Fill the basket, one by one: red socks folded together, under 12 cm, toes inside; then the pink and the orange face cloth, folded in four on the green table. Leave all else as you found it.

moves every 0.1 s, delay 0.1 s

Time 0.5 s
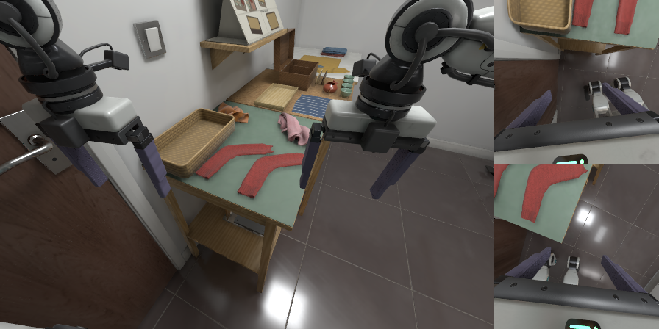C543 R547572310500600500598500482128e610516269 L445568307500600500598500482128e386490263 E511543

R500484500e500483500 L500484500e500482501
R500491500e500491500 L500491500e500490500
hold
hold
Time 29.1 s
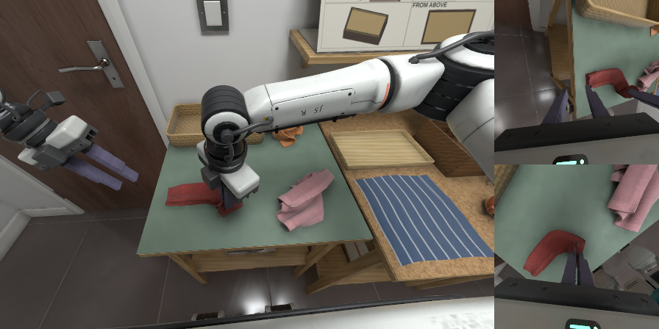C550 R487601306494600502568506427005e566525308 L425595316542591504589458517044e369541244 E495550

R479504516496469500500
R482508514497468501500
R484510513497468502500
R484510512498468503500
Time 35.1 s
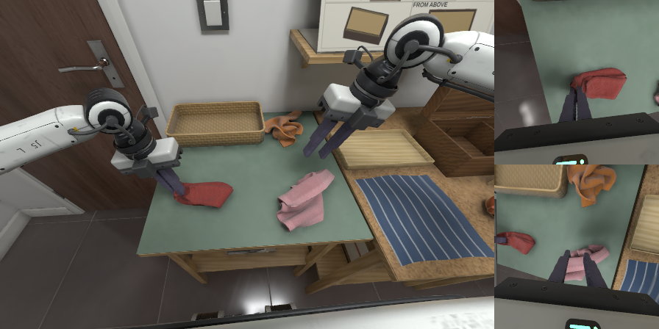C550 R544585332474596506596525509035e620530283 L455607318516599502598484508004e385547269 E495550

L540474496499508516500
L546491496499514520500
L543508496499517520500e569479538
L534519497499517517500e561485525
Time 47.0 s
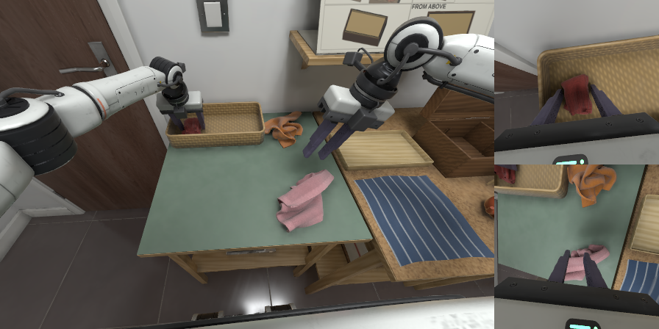C550 R544586332474596506596526509035e621530282 L449612392497593538600500510070e428539295 E495550

L501488496
L501473491
L500460486
L500453480499500499492
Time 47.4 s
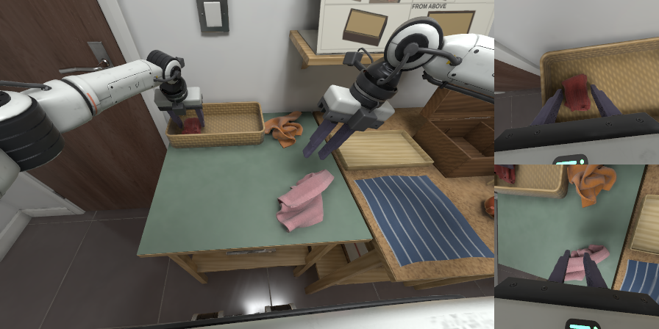C550 R544586332474596506596526509035e621530282 L449606390497593538600500510070e424535295 E495550

L496458469499501495500
L491469458499502491484
L487480450499502488500
L486487446499502486475
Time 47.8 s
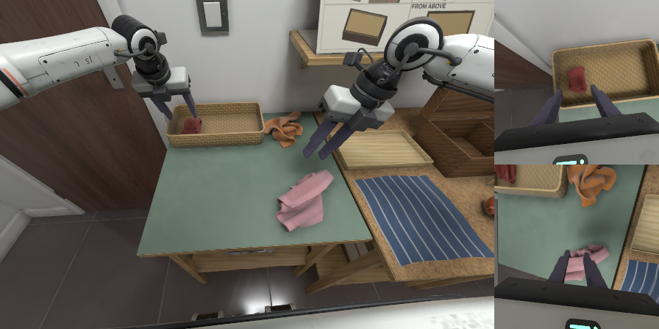C550 R544586332473596506596526509035e621530282 L448590379501593538599495509070e405525287 E495550

L485490445499503485500
L485491446499503486495
L488493452499503488500
L491495462499502490500
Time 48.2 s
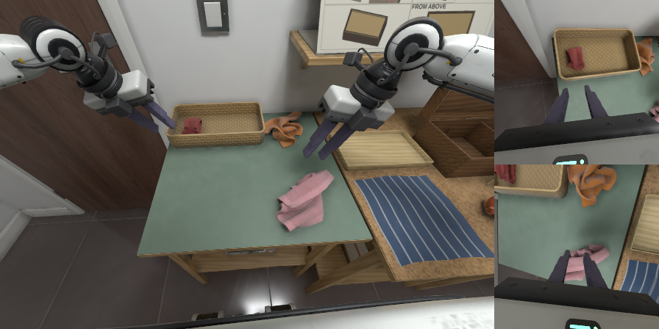C550 R544586332473596506596526509035e621530282 L441583353523590538596473505040e381527267 E495550

L494497478499501493500
L498499492499501497500
hold
hold
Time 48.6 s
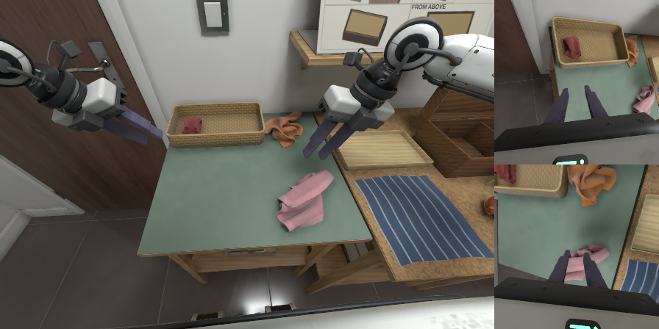C550 R544586332474596506596526509035e621530282 L439581342533587537593463503040e374529255 E495550

R496502494495511498500
R492505487489522497500
R489507482485530495500
R488508479484536493500
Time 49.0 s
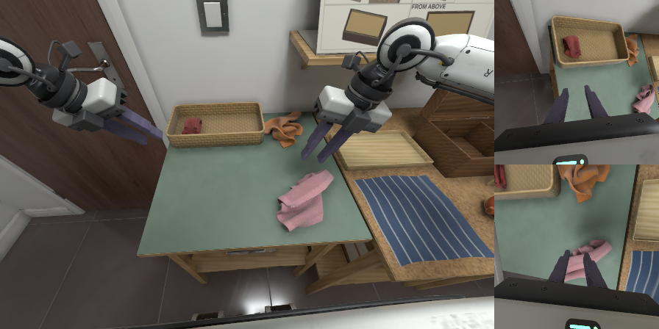C550 R542587329477597502597524491035e619529284 L439581342533587537593463503040e374529256 E495550

R488508478484539492500
R487508477484539491500e482494515
R487508478485539489500 Le500495499
R487508478486539488500
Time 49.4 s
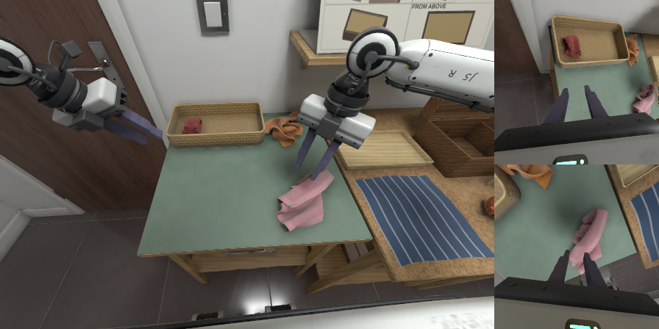C550 R537590321485598491581507442035e612528291 L439581342533587537593463503040e374529256 E495550

R487508478488538486500
R488508478489537485500
R489507482491533486500
R491506486493526489500
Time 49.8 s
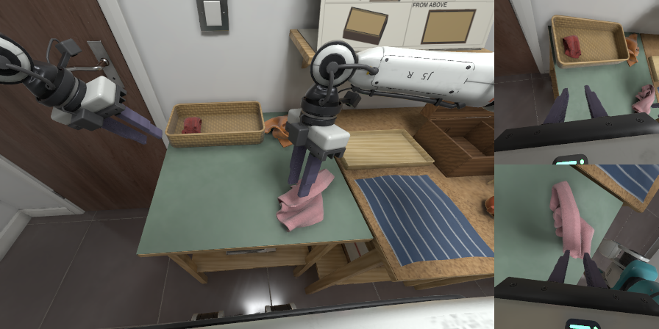C550 R531594310497597475527477407035e602526297 L439580342533587537593463503040e374527255 E495550

R495503491496515494500
hold
hold
hold
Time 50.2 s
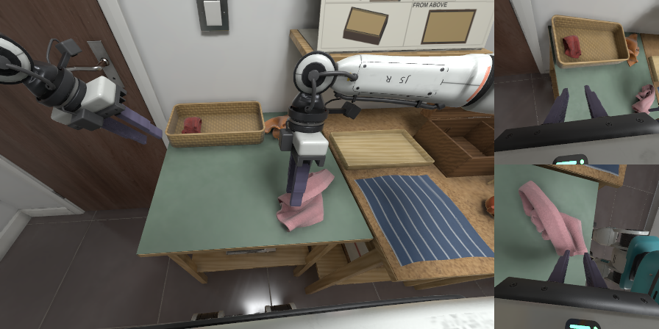C550 R529595306500595469500469405035e598526300 L439580342533587537593463503040e374527255 E495550

R500511500
R501522500e499506501
R501526500
R500523500500500500488
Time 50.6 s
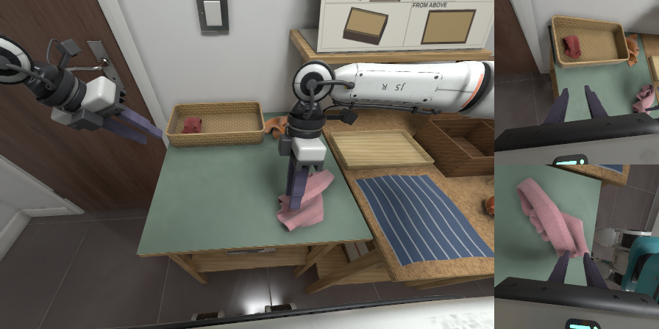C550 R529600306500595469501469405035e598528300 L439580342533587537593463503040e374527255 E495550

R500515502
R500505504500500500477
R500500505
R500500505501500500494
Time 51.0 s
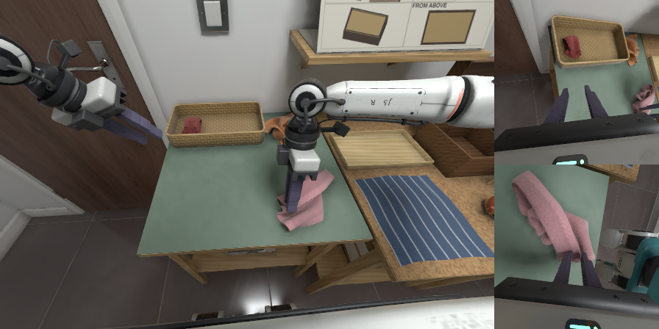C550 R529607307500595468500468405012e598531300 L439581342533587537593463503040e374527255 E495550

R500500505501500500494
R500500505
hold
R499500501
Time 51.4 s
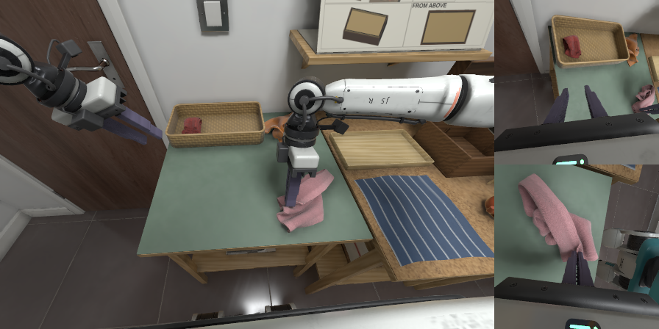C550 R529607309500595469500469405003e597531301 L439581342533587537593463503040e374527255 E495550

hold
hold
R497486504
R493471509
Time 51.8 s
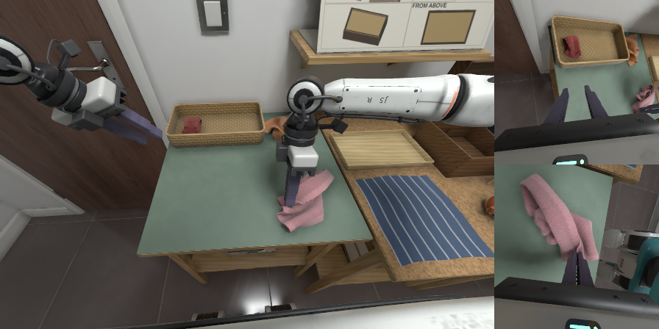C550 R529607309500595469501469405003e597531301 L439581342533587537593463503040e374527255 E495550

R489460514 L500500499499498499500
R487454516500501500500 L502501498498496496500
R486451518502503499500 L507502496495490489500
R485451519504505498500 L511503493492482482500
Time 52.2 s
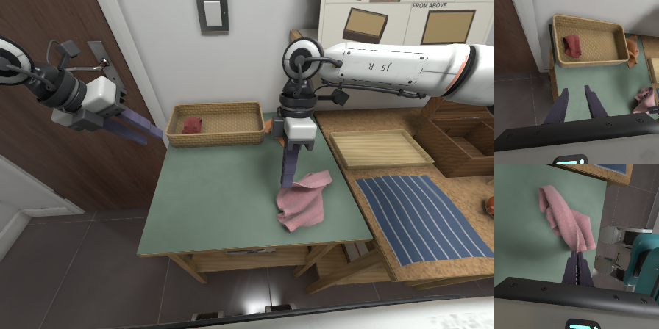C550 R524590315500595469500469405003e592524302 L439581342534587536592461506040e374528255 E495550

R485453519505507498500e481472501 L514504490488477478500
R485456518506508498500e481472499 L516504489485475474500
R486459518507508498500 L518504489482475472500
R487462517506508498500 L518504488480475472500
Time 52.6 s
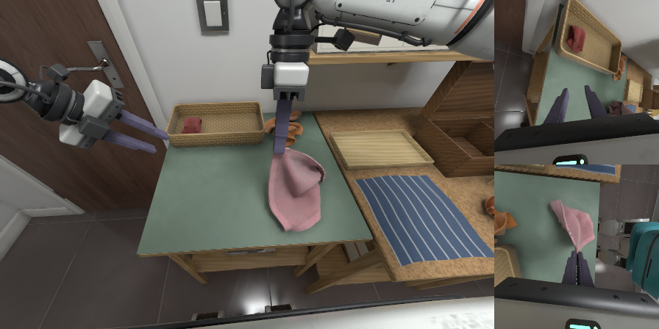C550 R519572322500597475491475403003e583512303 L444582338547580536572441536040e371531250 E495550

R487463517506509499500 L518504488479477473500
R487464517507509499500 L517504489478478473500
R487464517507509498500e478473492 L517504489476479473500
R487463516507509499500e476470490 L518505488475481473500
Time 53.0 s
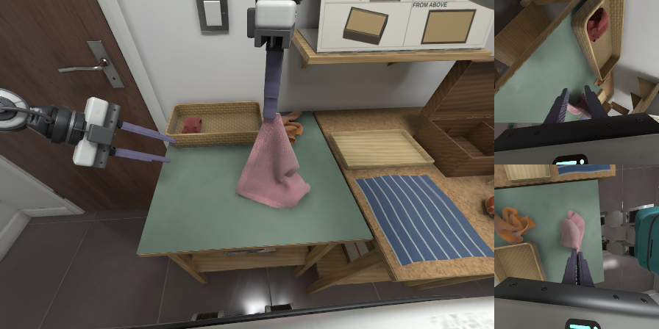C550 R512552330500599486476486404003e574502302 L453584333568565535517440578040e369535245 E495550

R487463517507508499500e475476490 L517505488473483473500
R488464516506508500500e473482492 L517504489473484474500
R489469514505507500500 L514503491476487478500
R492476511505506500500 L511503492481491483500
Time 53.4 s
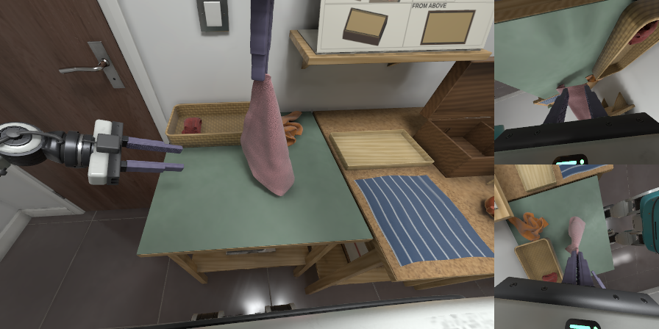C550 R506536338499600495464495407003e563492297 L461586328582547533475478594040e368540242 E495550

R495487506 L506501496490496490500
L503500499497499497500
hold
hold
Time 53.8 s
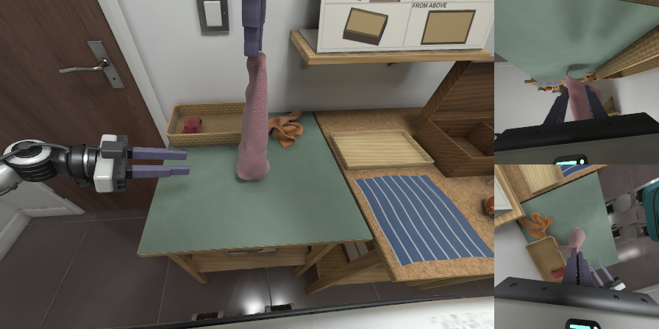C550 R504529341499600499459499409003e557489296 L464587326586539532465501594040e369542241 E495550

hold
hold
hold
hold
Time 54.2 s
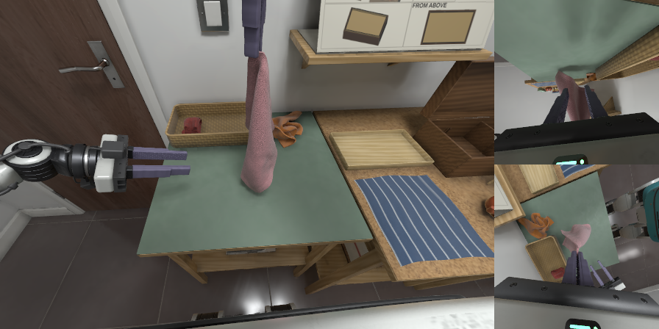C550 R504529341499600500459499409003e558489296 L464587326586539532465500594040e369542241 E495550

hold
hold
hold
hold
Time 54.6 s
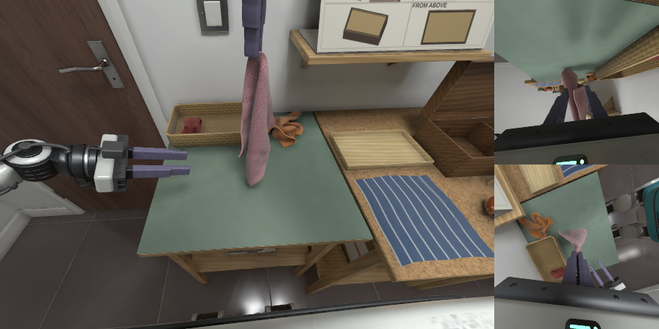C550 R504529341499600500459499409003e558489296 L464587326586539532465500594040e369542241 E495550

hold
hold
hold
hold
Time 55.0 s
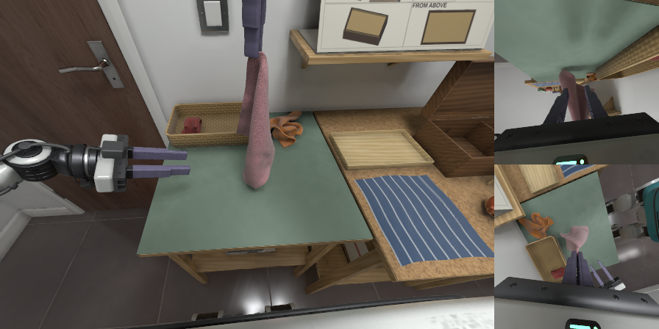C550 R504529341499600500459499409003e558489296 L464587326586539532465500594040e369542241 E495550

hold
hold
hold
hold
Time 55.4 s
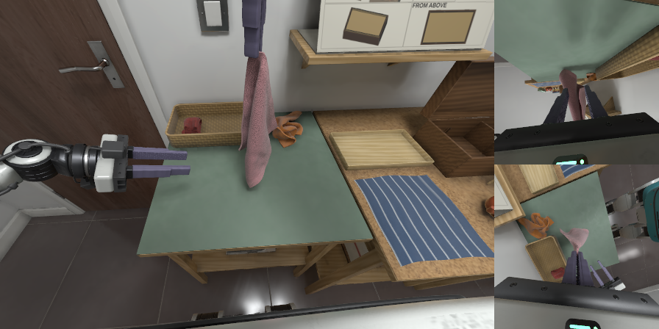C550 R504529341499600500459499409003e558489296 L464587326586539532465500594040e369542241 E495550

hold
hold
hold
hold
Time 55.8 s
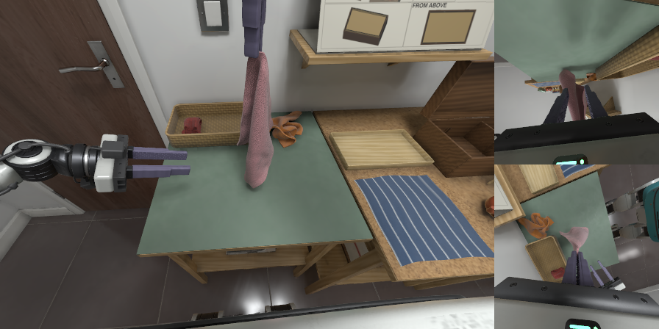C550 R504529341499600500459499409003e558489296 L464587326586539532465500594040e369542241 E495550

hold
hold
hold
hold
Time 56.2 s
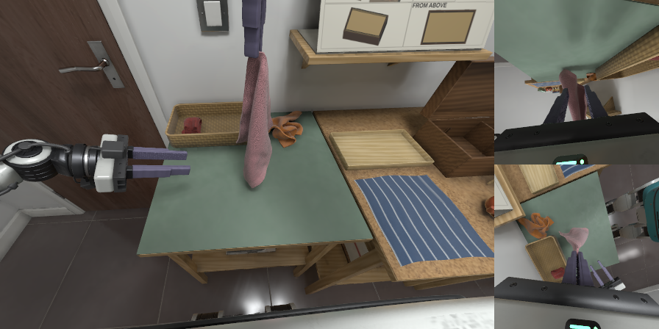C550 R504529341499600500459499409003e558489296 L464587326586539532465500594040e369542241 E495550

hold
hold
hold
hold
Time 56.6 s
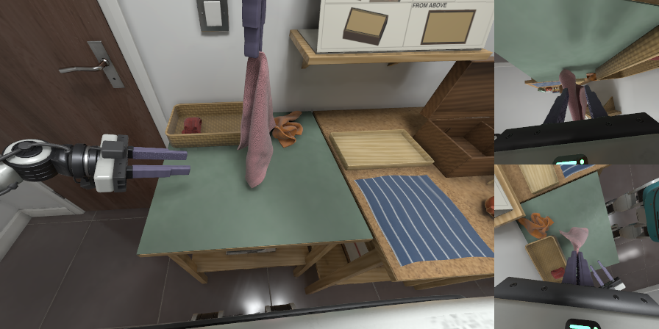C550 R504529341499600500459499409003e558489296 L464587326586539532465500594040e369542241 E495550

hold
hold
hold
hold
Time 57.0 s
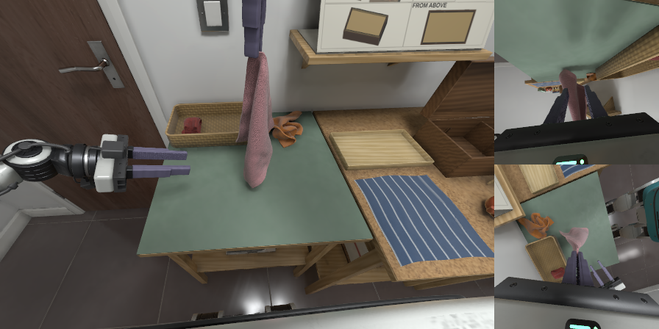C550 R504529341499600500459499409003e558489296 L464587326586539532465500594040e369542241 E495550

hold
hold
hold
hold
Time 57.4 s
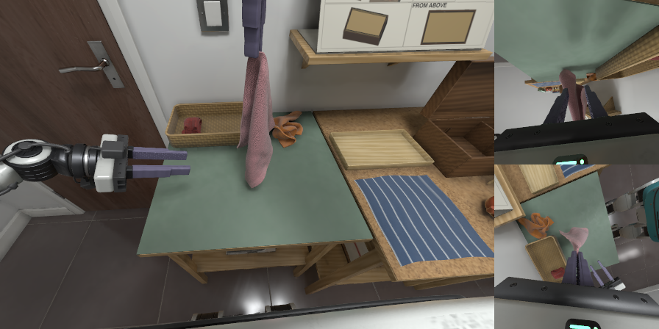C550 R504529341499600500459499409003e558489296 L464587326586539532465500594040e369542241 E495550

L511500506499497502497
L523499511498494504495
L531498515498492505500
L534498517498491505500e513472536
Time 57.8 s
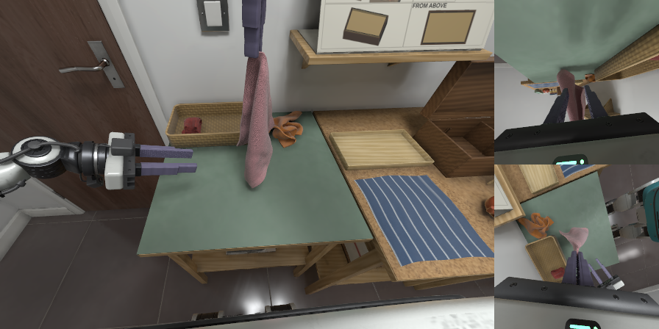C550 R504529340499600500459499409003e558489296 L469587328584542535461501592040e370541245 E495550

Re499501501 L532498516498491505500e519460540
L527498514498492504500e522455536
L525499512498494502500e532446537
L523501512499495502500
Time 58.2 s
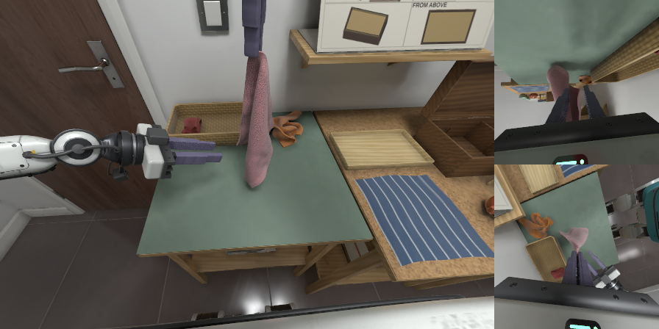C550 R504529340499600499459499409003e557490296 L483586335576549544450500586035e377526261 E495550

L520503515500496502500
L519504516500497502497
L519505514499499501497
L517504511500500500497
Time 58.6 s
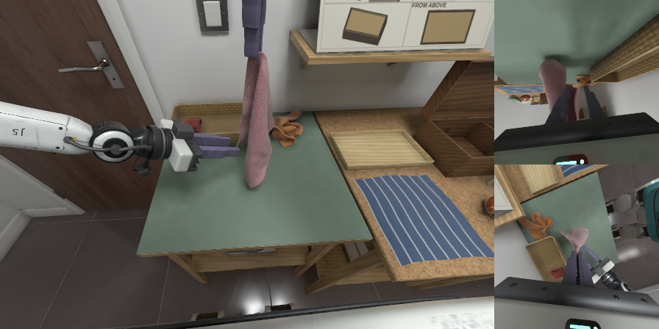C550 R504530341499600500459499409003e558490296 L493587341572551547445499584035e396506276 E495550

L509503506500500500497
hold
hold
L500500500500500500484
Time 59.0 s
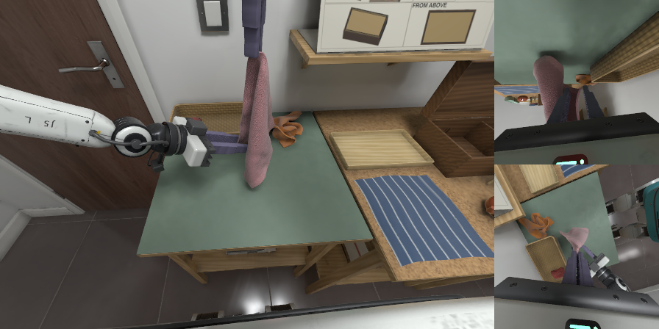C550 R504530341499600500459499409003e558490296 L497588345572551547445500584032e401506280 E495550

hold
hold
hold
L500500500500500500492
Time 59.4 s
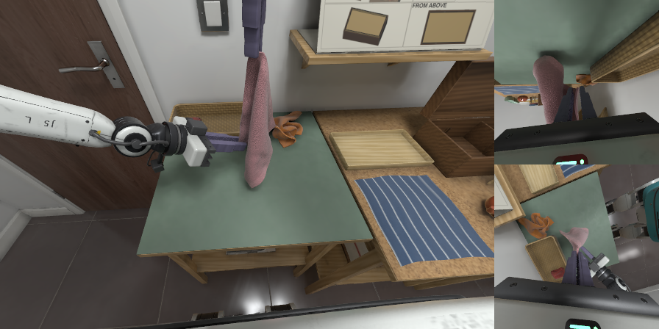C550 R504529341499600500459499409003e558490296 L497588345572551547445500584016e401506280 E495550

L500500500500500500492
L500499500500500500495
hold
hold
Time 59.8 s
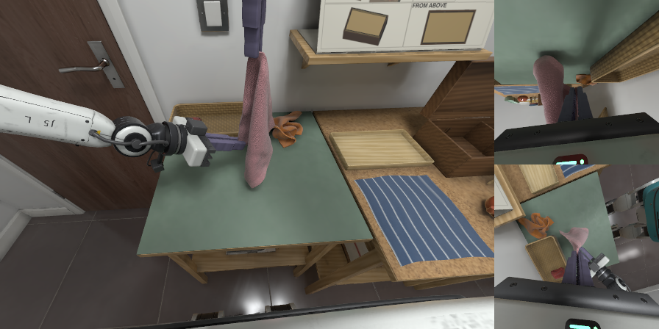C550 R504529341499600500459499409003e558490296 L497588345572551547445500584006e401506280 E495550

hold
hold
hold
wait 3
R500504505503497502500 L485496502501500506500
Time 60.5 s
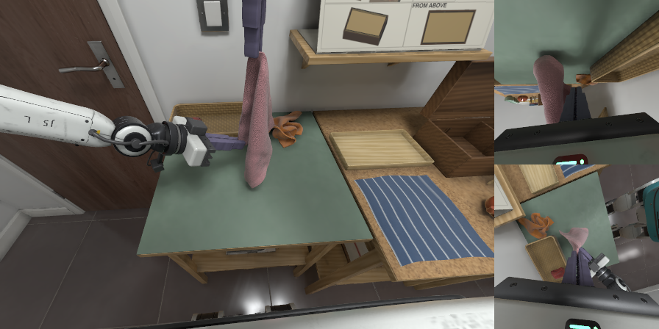C550 R504529341499600500459499409003e558490296 L497588345572551547445500584002e401506280 E495550

R501509509506494505500 L468492504502501512500
R502512512508491508500 L457487505503502518500
R502515514510490510500 L451484507503503521500
R502517516512489510500 L450481508503504524500e481490476
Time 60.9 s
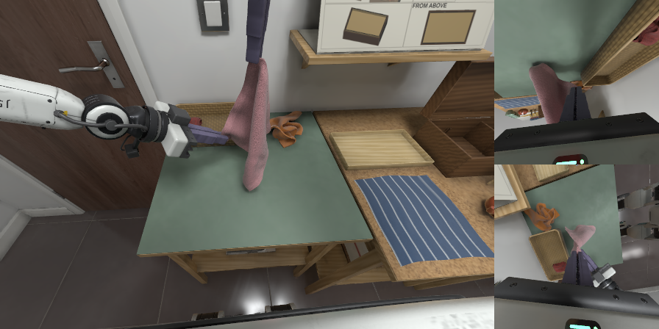C550 R504534345490599509468505405003e566491297 L483583346561563548449486585002e397499273 E495550

R502518517513488510500 L451478509503504526500e482497480
R502519517514487510500 L453471511503504527500e491496487
R502519518516487510500 L458464512502505527500e499493493
R502519518516487509500 L465458511501506528500e511484499
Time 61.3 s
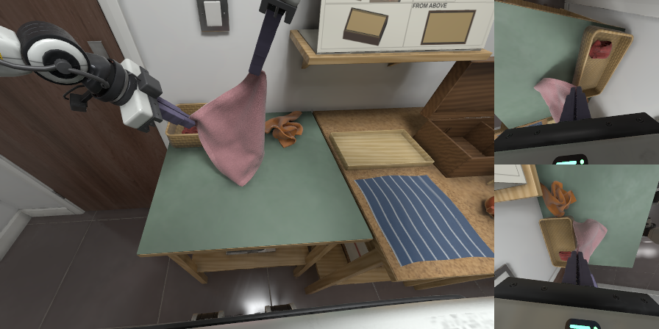C550 R505542352472592526485522404003e584498298 L461572350536580547464465587002e390497264 E495550

R502518517516488508500 L471455510500506527500e522475502
R502515515514491507500 L478458508499505523500e525474503
R502512511511493506500 L484466506499504518500
R501507506506496503500 L491481504500502510500
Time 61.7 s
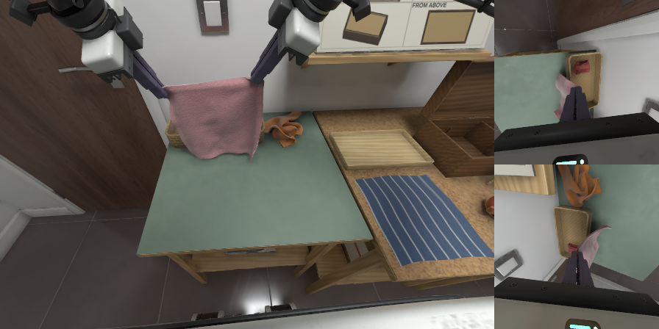C550 R505549359456581540496542409003e598508296 L449554354509589545486457589002e396488264 E495550

L497494502
hold
hold
hold
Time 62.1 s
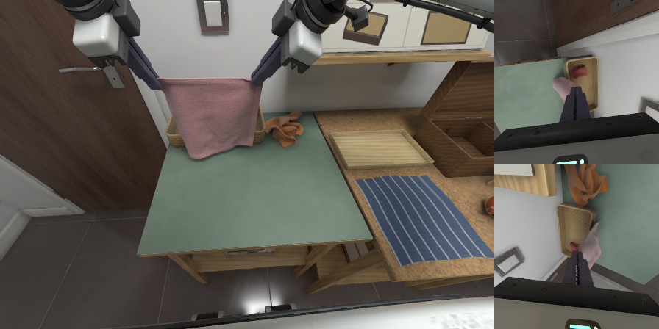C550 R506551360454579541497545411003e601511295 L448551355505589545489456589002e400486265 E495550

hold
hold
hold
hold
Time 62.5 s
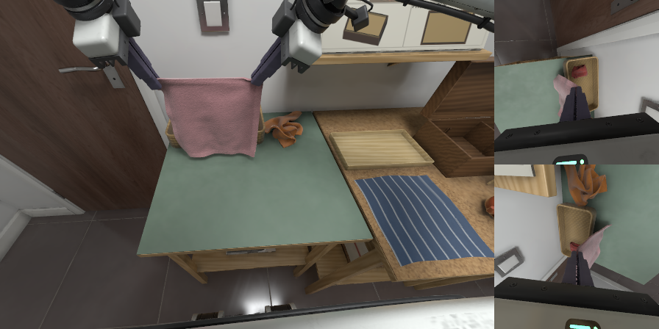C550 R506551360454579541497545411003e601511295 L448551355505589545489456589002e400486265 E495550

hold
hold
hold
hold
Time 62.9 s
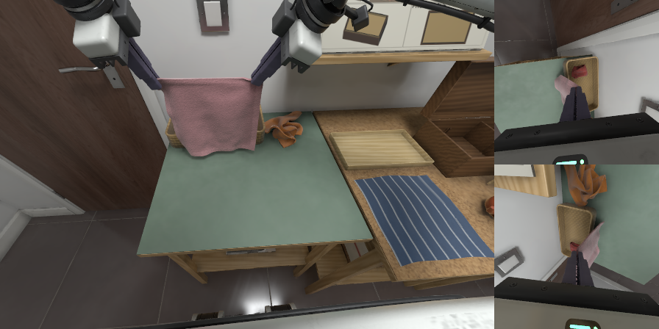C550 R506551360454579541497545411003e601511295 L448551355505589545489456589002e400486265 E495550

hold
hold
hold
hold
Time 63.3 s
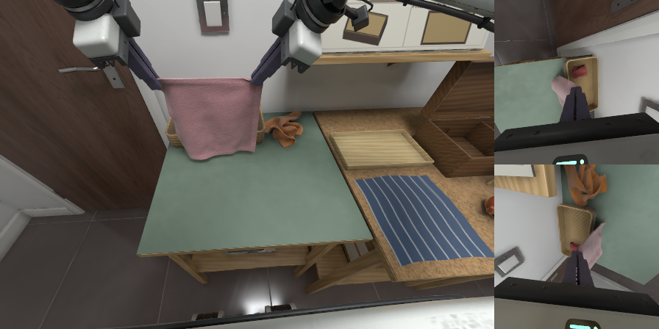C550 R506551360454579541497545411003e601511295 L448551355505589545489456589002e400486265 E495550

hold
hold
hold
hold
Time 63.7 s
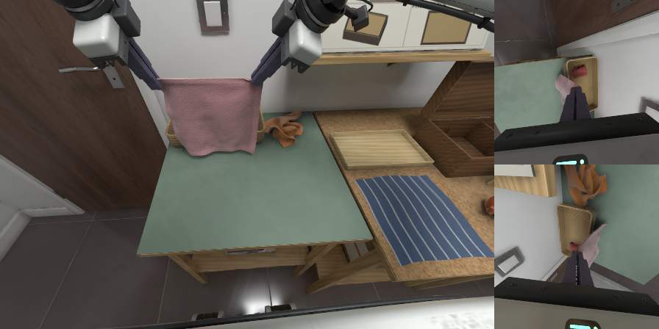C550 R506551360454579541497545411003e601511295 L448551355505589545489456589002e400486265 E495550

hold
hold
hold
hold
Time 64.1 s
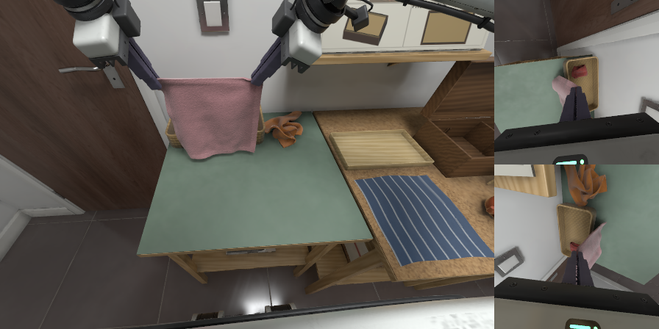C550 R506551360454579541497545411003e601511295 L448551355505589545489456589002e400486265 E495550

hold
hold
hold
hold
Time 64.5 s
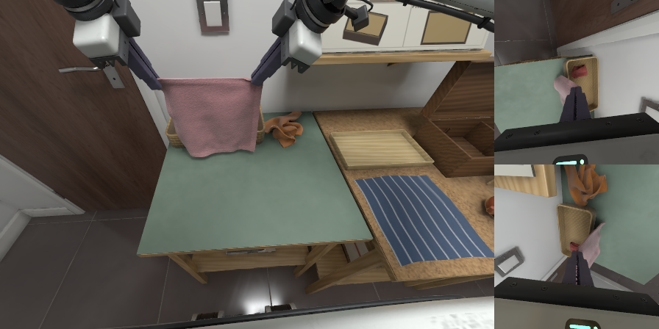C550 R506551360454579541497545411003e601511295 L448551355505589545489456589002e400486265 E495550

hold
hold
hold
hold
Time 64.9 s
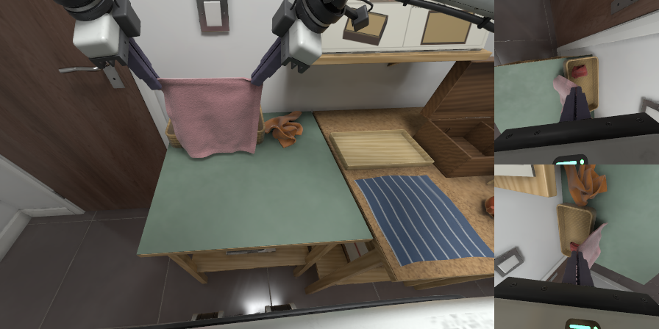C550 R506551360454579541497545411003e601511295 L448551355505589545489456589002e400486265 E495550

hold
R500501498 L500501498
R501507488498500499500 L501507487498501501500
R503514475496499499500 L502514475497501500500
